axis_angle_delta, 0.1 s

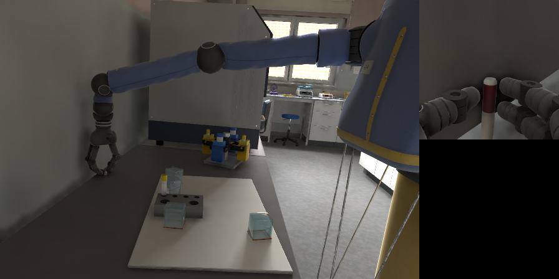R 1040 -349 23, 1 0 -100, 76 65 1, 21, tips 0 -22 177, 15 21 178, -15 21 178. Base. Camera 677 844 463, -6 -97 -24, -100 5 7

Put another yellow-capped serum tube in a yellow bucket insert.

position: 0.0 0.0 0.0; gripper: 1.2; thumb: 0.0 0.5 0.0; index: 0.0 -0.5 0.0; middle: 0.0 -0.6 0.0
base: 0.0 0.0 0.0
